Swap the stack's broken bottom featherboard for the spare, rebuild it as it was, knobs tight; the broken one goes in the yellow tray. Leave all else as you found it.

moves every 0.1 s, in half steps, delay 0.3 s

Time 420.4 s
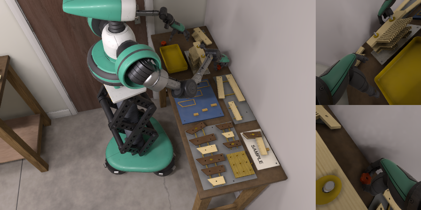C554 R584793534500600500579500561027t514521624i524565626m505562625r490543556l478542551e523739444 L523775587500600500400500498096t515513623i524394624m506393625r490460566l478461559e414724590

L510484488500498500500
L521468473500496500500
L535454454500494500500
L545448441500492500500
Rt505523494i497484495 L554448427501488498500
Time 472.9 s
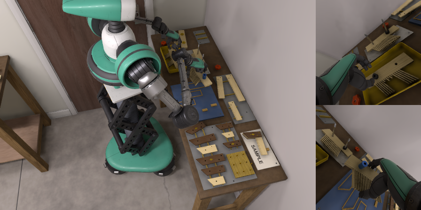C554 R542761492505600495591498541083t514498624i524596625m506596625r490543556l478542551e520735399 L513779570500600500402500479033t515477624i524429625m506429625r490460566l478461560e408723589

hold
hold
hold
Rt502530500m499485499 L500514500500498500500
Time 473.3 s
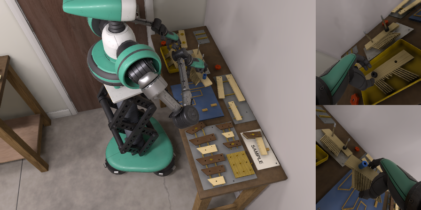C554 R542761491505600495591498541083t514498624i524596625m506596625r490543556l478542551e520735400 L512781571500600500402500479033t515477624i524429625m506429625r490460566l478461560e406723589

L500526500
L501530498
L501526498
L500518500
L500508500
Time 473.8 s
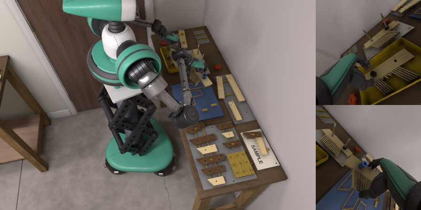C554 R542761491505600495591498541083t515498624i524595625m506596625r490543556l478542551e520735400 L512784571500600500402500478033t515477624i524429625m506429625r490460566l478461560e407724588

L500502500
hold
L500500500
hold
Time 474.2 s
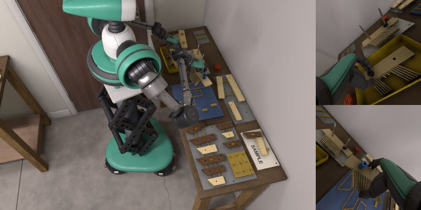C554 R542761492505600495591498541083t515498624i524595625m506596625r490543556l478542551e520735400 L512788571500600500402500478033t515477624i524429625m506429625r490460566l478461560e407726587

hold
Lt500496500i500503500m500505500
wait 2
Lt500497500i500503500m500505500
Lt500497500i500503500m500505500
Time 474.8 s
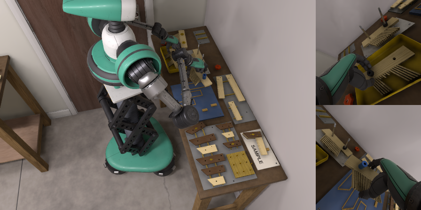C554 R542761492505600495591498541083t515498624i524595625m506596625r490543556l478542551e520735400 L512788571500600500402500478030t515476624i524430625m506432625r490460566l478461560e407726587

Li500503500
Lt500497500i500503500m500505500
Lt500497500i500503500m500505500
Lt500497500i500503500m500505500
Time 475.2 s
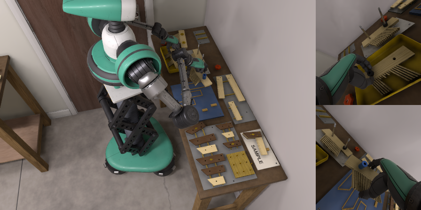C554 R542761492505600495591498541083t515498624i524595625m506596625r490543556l478542551e520735400 L512788571500600500402500478021t515472624i524434625m506438625r490460566l478461560e407726587

Lt500499500i500503500m500502500
Rt503531499 Lt500501500i500503500m500500499
Li500504500
Lt500501500i500502500m500499500
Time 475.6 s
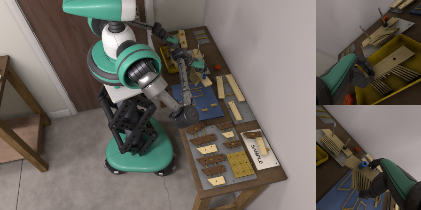C554 R542761491505600495591498541083t515498624i524595625m506596625r490543556l478542551e520735400 L512788571500600500402500478016t515470624i524437625m506442626r490460566l478461560e407726587

Lt501493499i499500500m500503500
Lt501487497i499502499m500506498r500500497l501499498
Lt502484496i499505498m500508497
Lr500500497l501499497
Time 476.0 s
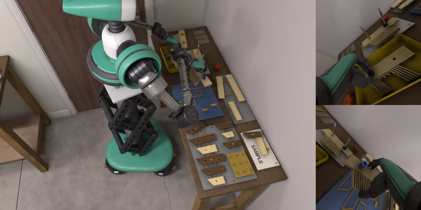C554 R542761491505600495591498541083t516498624i524595625m506596625r490543556l478542551e520735400 L512788571500600500402500478017t515472624i524440625m506441625r490460566l478461560e407726587

Lt501487496i499507498r500500497l501500498
Lm499507497l501500498
Rt500530499 Lr500500497l500500498
Ll500500498
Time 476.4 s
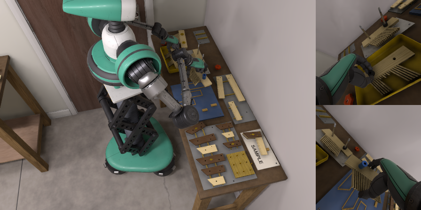C554 R542761492505600495591498541083t516498624i524595625m506596625r490543556l478542551e520735400 L512788571500600500402500478013t515469624i524439625m507443625r490460563l479460557e407726587

L500490500r500499497l500500498
L500470500
L500450500r500499497l500499498
L500434500
L516430496
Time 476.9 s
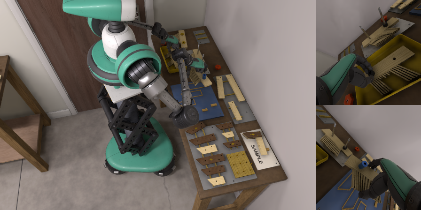C554 R542761492505600495591498541083t515498624i524595625m506596625r490543556l478542551e520735400 L512788571500600500402500478012t515468624i524439625m506443625r490460559l479460554e407726587

L547434491t500487496r500499499l500499499
L574444485
L591454482
L598460480
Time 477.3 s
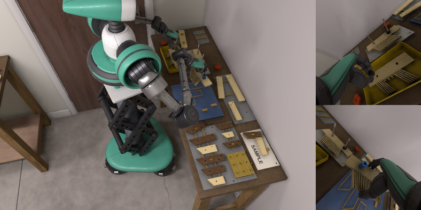C554 R542761492505600495591498541083t515498624i524595625m506596625r490543556l478542551e520735400 L513775570500600500402500478012t515468624i524439625m506443625r490459557l478459552e408723590

L598462480
L596464481
L591470482
L576486484
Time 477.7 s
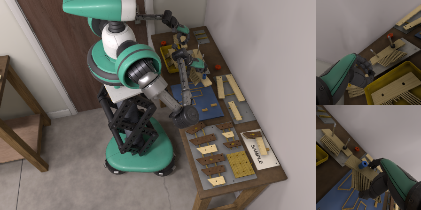C554 R542761492505600495591498541083t515498624i524595625m506596625r490543556l478542551e520735400 L531765567500600500402500478012t515468624i524439625m506443625r490458556l478458551e427730586

L550506488
L525516495
L509516499e502500501
hold
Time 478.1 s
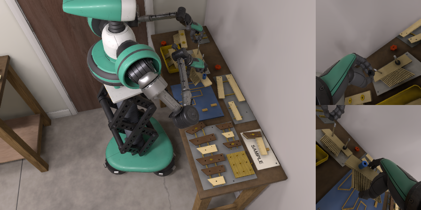C554 R542761491505600495591498541083t515498624i524595625m506596625r490543556l478542551e520735400 L550759563499600500402499478012t515468624i524439625m506443625r490458556l478458551e447731580

L497502501
hold
L500500500
hold
